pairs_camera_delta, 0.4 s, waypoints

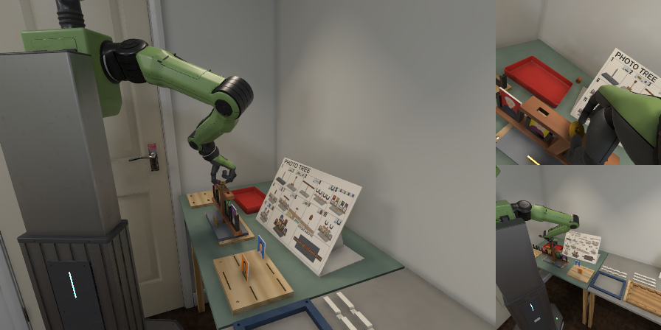R -98 79 1064, -7 95 30, 90 -7 44, 12, tips 17 27 108, 18 63 108, 6 45 62, -10 43 56. Base. Camera 558, -3 -96 -28

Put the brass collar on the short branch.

position x=+0 y=+4 z=+1 rotation rx=-1.7 ry=-7.4 rz=-0.8 grip=-12 thumb thumb_x=-1 thumb_y=+10 thumb_z=-5 index index_x=+2 index_y=-11 index_z=-5 middle middle_x=+0 middle_y=+0 middle_z=+0 ring ring_x=+0 ring_y=+0 ring_z=+0
